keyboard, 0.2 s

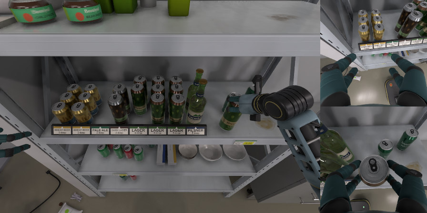R 305 387 393, 3 71 70, 100 -1 -4, 53, tips 19 -33 130, 19 35 131, -19 35 131, -19 -34 131. L -428 349 217, 10 71 70, 99 0 -14, 76, tips 18 46 131, 19 -46 131, -19 -46 131, -19 46 131. Base. Head 0 45. Camera 556, 0 71 71, 100 0 0

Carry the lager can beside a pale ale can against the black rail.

R> a35 r10 s12 q1 x15
